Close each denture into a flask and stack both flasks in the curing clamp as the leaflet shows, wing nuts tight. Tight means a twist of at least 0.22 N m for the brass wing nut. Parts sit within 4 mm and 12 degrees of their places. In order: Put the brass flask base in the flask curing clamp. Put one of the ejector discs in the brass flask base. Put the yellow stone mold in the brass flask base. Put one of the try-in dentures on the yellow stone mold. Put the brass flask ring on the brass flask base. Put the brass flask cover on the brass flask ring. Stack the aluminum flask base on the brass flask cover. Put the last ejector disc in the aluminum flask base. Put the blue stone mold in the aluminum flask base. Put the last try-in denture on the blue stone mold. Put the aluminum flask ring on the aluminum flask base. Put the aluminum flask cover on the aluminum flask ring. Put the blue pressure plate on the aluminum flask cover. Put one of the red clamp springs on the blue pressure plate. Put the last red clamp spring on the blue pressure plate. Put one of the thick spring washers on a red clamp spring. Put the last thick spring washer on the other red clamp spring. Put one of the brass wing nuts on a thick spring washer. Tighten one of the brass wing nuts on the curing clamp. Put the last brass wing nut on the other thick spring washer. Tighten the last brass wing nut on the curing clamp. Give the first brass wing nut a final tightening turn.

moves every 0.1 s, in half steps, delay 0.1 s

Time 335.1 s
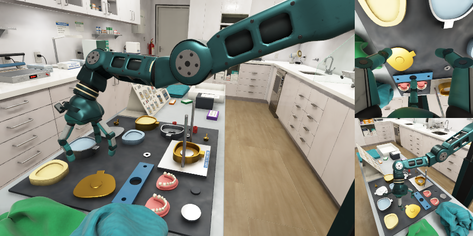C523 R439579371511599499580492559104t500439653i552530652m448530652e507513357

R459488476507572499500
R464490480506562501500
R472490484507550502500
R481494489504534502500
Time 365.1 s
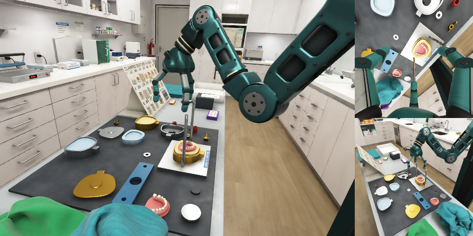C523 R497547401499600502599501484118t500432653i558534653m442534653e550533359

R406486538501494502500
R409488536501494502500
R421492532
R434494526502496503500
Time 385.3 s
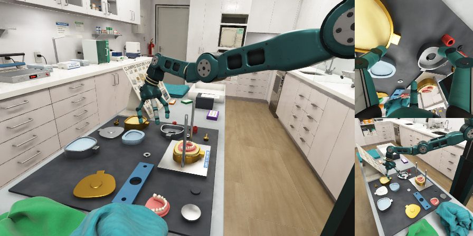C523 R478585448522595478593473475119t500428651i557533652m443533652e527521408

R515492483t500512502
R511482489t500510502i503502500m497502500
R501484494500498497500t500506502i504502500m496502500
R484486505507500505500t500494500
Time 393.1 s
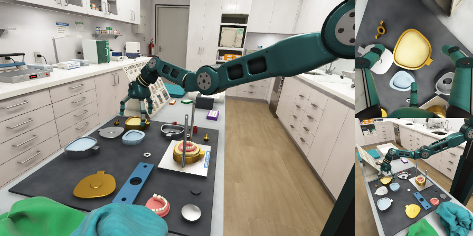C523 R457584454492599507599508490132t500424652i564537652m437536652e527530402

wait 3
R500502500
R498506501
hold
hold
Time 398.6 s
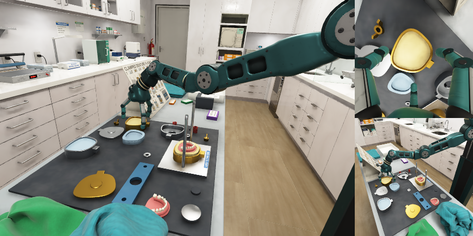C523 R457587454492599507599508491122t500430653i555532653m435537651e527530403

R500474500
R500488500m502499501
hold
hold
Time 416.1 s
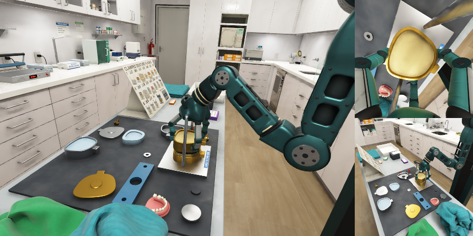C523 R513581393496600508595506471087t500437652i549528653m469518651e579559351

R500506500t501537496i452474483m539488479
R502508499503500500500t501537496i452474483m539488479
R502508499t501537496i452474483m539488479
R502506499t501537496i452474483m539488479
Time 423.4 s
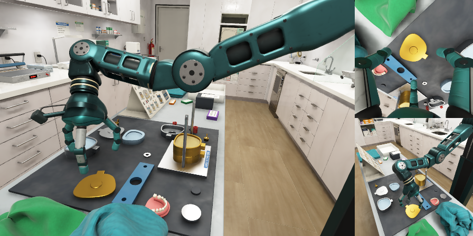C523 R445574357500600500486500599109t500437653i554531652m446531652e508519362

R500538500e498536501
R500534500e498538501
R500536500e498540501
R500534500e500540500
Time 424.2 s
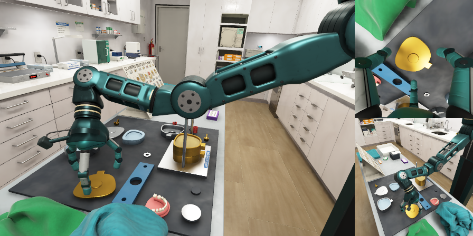C523 R445588357500600500486500599109t500437653i554531652m446531652e508534362

hold
hold
R503510500
R504520502
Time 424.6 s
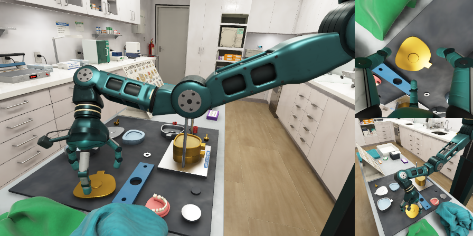C523 R445588357500600500486500599109t500437653i554531652m446531652e508533362

R504530502
R504534502
R503534500
R500528500t500505500i497498500m503498500
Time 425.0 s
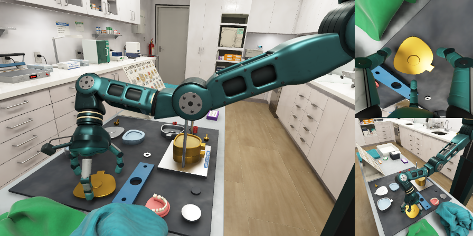C523 R446594357500600500486500599109t500437653i554531652m446531652e509535362

R500518500t500507500i495497500m505497500
R500510500
Ri495497500m505497500
Ri495497500m505497500
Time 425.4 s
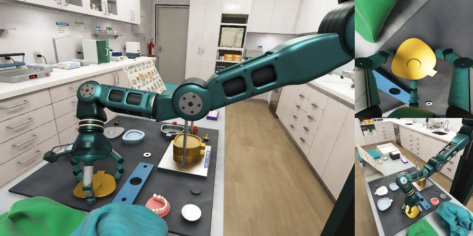C523 R446598357500600500486500599100t500443653i551530652m449529652e509535362

Ri499500500
Rt500502500m505497500
hold
Rt500504500m505497500
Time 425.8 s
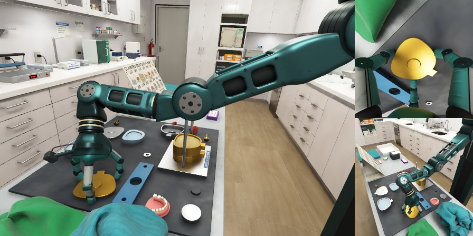C523 R446598357500600501486499599096t500444652i550529652m452528652e509535362

Rt500499500
Rm505497500
hold
Rm501499501
Rt500514499i482490499m517490498
Rt500528495i465480492m534481491
Rt500537491i454473484m545474483
R499500498
hold
R499498498
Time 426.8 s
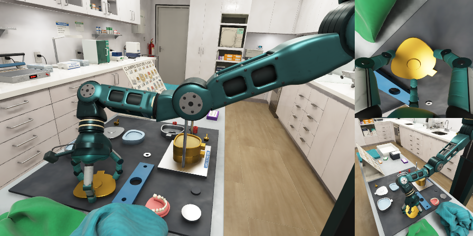C523 R446598357500600501486499599090t500447652i548528652m455526652e509535362

hold
hold
hold
R499490498e498488501
R499476498e498474501
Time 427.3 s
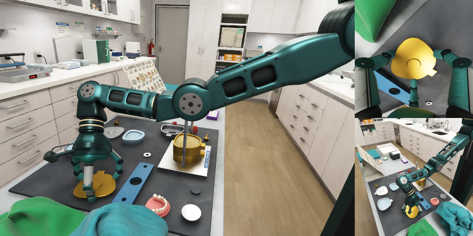C523 R446598357500600501486499599090t500447652i548528652m455526652e509535362

R500456500e498458501
R501442502e498452501
R503430500e500452500
R503434500e500452500
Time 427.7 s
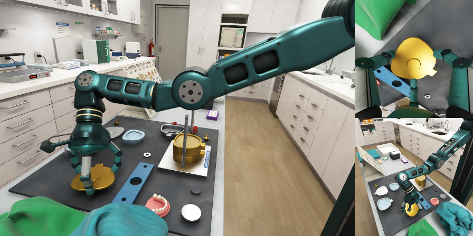C523 R446589357500600500486500599090t500447652i548528652m455526652e509528362

R500442500e498452501
R500450500e498452501
R500448500e498454501
R503448500e498454501
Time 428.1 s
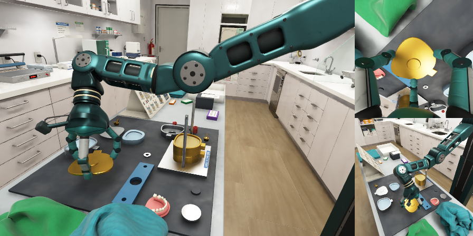C523 R446578357500600500486500599090t500447652i548528652m455526652e509518362

R503450500e498454501
R503458500e498452501
R502470499e498460501
Re498480501
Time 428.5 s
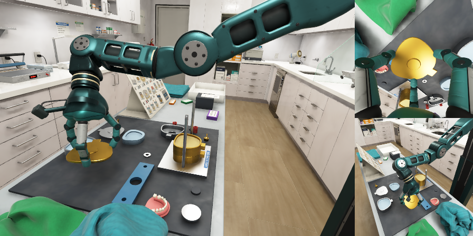C523 R446569357500600500486500599090t500447652i548528652m455526652e509509362

hold
hold
hold
hold
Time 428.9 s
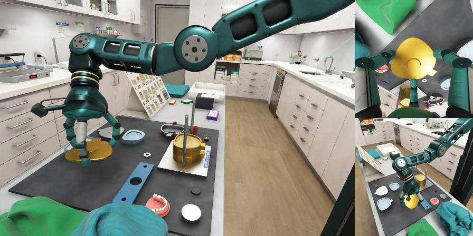C523 R446569357500600500486500599090t500447652i548528652m455526652e509506362

R504492505500502500500
R509488508500508500500
R517486515499514498500
R523482520499520498500
R531478527500528500500
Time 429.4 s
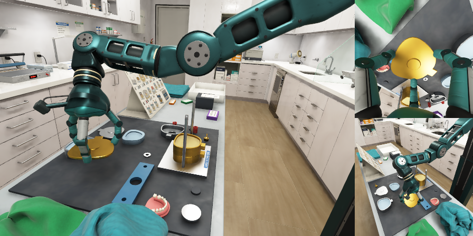C523 R448568359501600500491500600090t500447652i548528652m455526652e511509363

R539476530500534500500
R543474532500538500500
R543470532500538500500
R543470532501538502500
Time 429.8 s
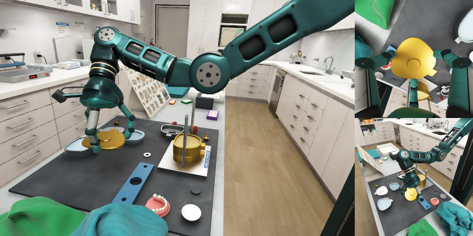C523 R455564365501600500514500599090t500447652i548528652m455526652e520520365

R542470534501538502500
R540472532500538500500
R543472532500538500500
R545474531502540499500
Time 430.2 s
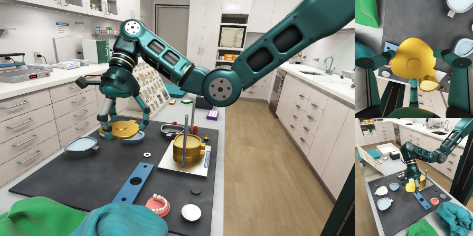C523 R464559372500600500541500591090t500447652i548528652m455526652e528528368

R545474531502540499500
R542474531500538500500
R542472531500538500500
R545474531502538499500
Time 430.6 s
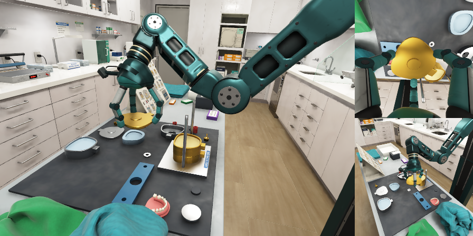C523 R472554378500600500565500576090t500447652i548528652m455526652e535532369

R545476531502538499500
R545476531500538500500
R545476528500540500500
R545478528502538499500
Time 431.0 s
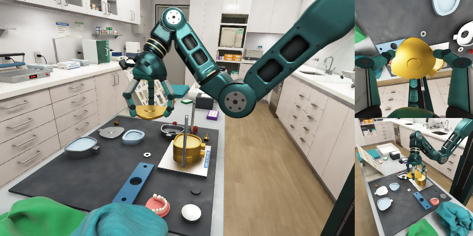C523 R482550385501600500584499555090t500447652i548528652m455526652e540535371

R545480528502538499500
R545482528502538499500
R547484527500540500500
R545488525500538500500
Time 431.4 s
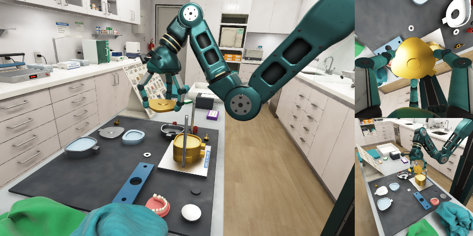C523 R491547391501600500596499529090t500447652i548528652m455526652e545538372

R546492523503538500500
R545498518503536500500
R545506513503534500500
R540514509503530500500
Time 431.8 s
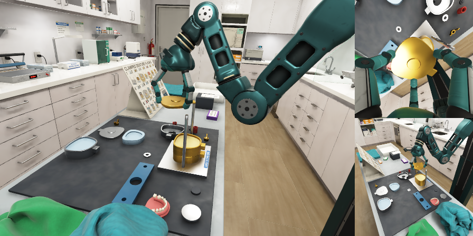C523 R500546396500600501600500502090t500447652i548528652m455526652e550540372

R535524503503524500500
R529540498503518500500
R525556496503512500500
R518574496500508500500
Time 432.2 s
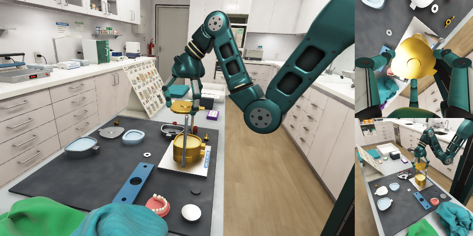C523 R508552397500600502599500483090t500447652i548528652m455526652e559545367

R510584497
R506578498499504498500
R506564498
R504544499500502500500
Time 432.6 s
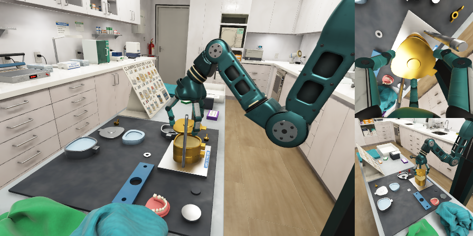C523 R510569397501600501598499479090t500447652i548528652m455526652e570548358

R504526499
R502508499500502500500
hold
hold
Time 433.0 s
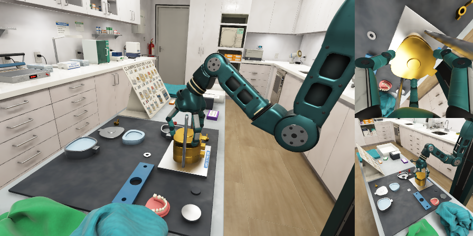C523 R511577396502600501597499477090t500447652i548528652m455526652e573549356

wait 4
R500494500
hold
Ri456473484
Ri456473484
R502496499i456473484
R503498500500498503500i456473484
R506502501i456473484
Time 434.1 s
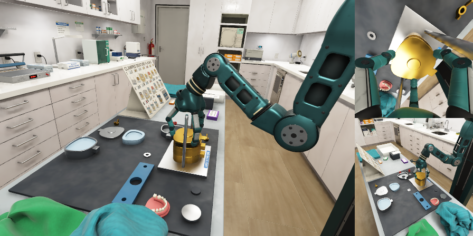C523 R511576396502600501597498477090t500447652i548528652m455526652e573549356

R506506501i456473484
R502506499i456473484
R500506500i456473484
R500504500i456473484
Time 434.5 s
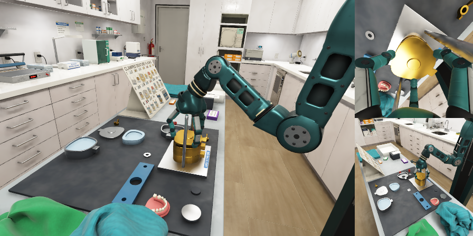C523 R511578397501600501598499478090t500447652i548528652m455526652e574549355

R500506500i456473484
R502506499i456473484
R502506499i456473484
R502504499i456473484
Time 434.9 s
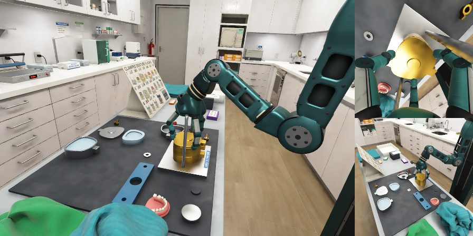C523 R511580397501600501598500478090t500447652i548528652m455526652e575549354

Ri456473484
R502496499i456473484
Ri456473484
Ri456473484
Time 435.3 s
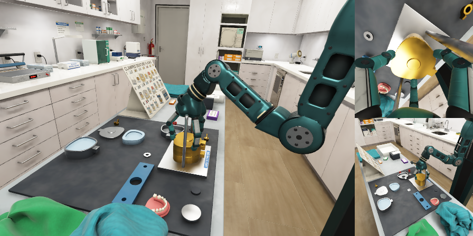C523 R511581397500600501598500478090t500447652i548528652m455526652e575549354

Ri456473484
Ri456473484
Ri456473484
R502500499t500520497i474484495m525486494
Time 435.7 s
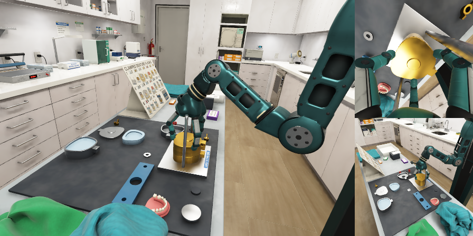C523 R511581397500600501597500478090t500447652i548528652m455526652e575549354

Rt500502500i497498500m503499500
Rt500499500i501500500m499500500
Rt500499500i501501500m499501500
Rt500499500i501501500m499501500
Rt500498500i502501500m498501500
Rt500494500i506503500m492504500
Rt500493500m493504500
Rt500496500i502501500m495503500
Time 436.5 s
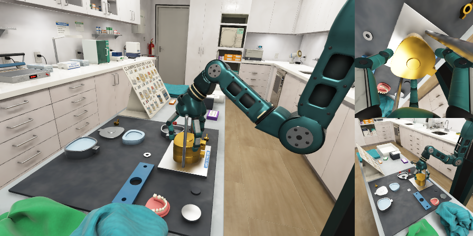C523 R511581396501600501598500478103t500440652i553531652m450529652e575549354

hold
Rt500501500
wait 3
R501486502497500500500
R502468506496498498500
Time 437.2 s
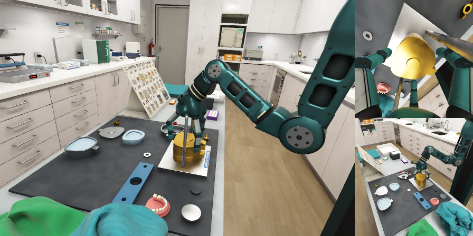C523 R511580396501600501598499478107t500438652i554531652m447531652e575549354

R505450513496496498500
R510440523498494497500
R508442529496492495500
R503452536498488494500
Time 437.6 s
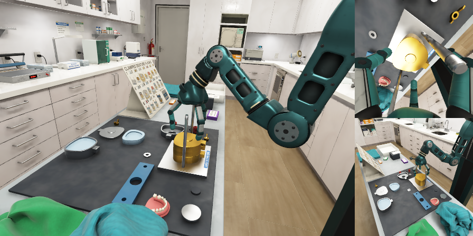C523 R513570400502600498598498481107t500438652i554531652m447531652e571548359

R491468540498482494500
R479480544498480494500t500497500i502501500m498501500
R464492548499478496500t500492500i507504500m493504500
R452500553500476497500t500488500i510506500m489506500
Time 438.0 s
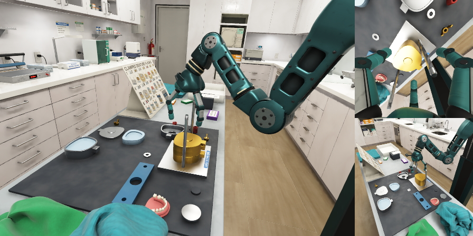C523 R510564408506600497600493494109t500437652i555532652m446531652e562545369

R444510554500474500500
R444518554500472503500
R450522547500472503500m498501500
R460520539498470504500
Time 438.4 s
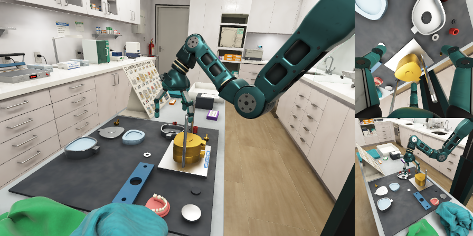C523 R499566420507600498599493513131t500426652i564537652m436537652e553539379

R468518533497466502500
R477518529497464502500
R481516525496462501500
R486514521496462501500
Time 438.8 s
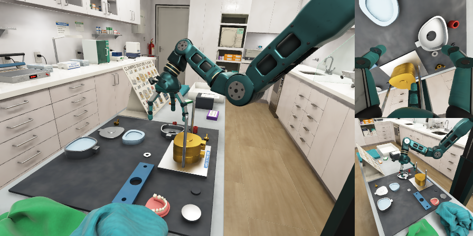C523 R493570426507600497593495537132t500426652i564537652m435537652e548533387

R489510519497462502500
R492510516498464501500
R495510517498464501500
R495510514498462501500
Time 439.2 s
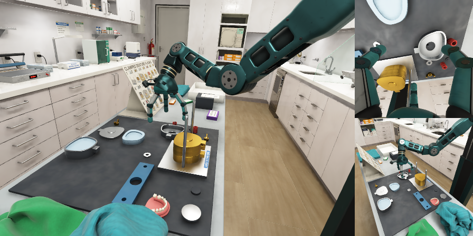C523 R491573430507600497579496561132t500426652i564537652m435537652e544527393

R497508512498462501500
R499508511498462501500
R500508513500464503500
R501506512500464503500
